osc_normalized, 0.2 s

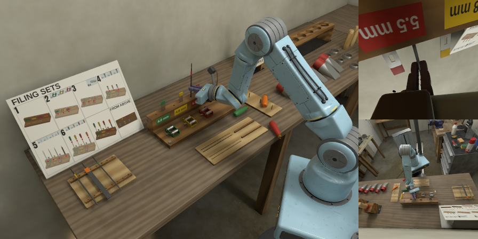R 626 -227 129, 98 -15 -11, 15 99 0, 4. Camera 260 765 819, 31 -71 -63, -92 -39 -1

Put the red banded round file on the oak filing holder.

[0.001, 0.001, -0.095, 0.000, 0.000, 0.000, 1.00]
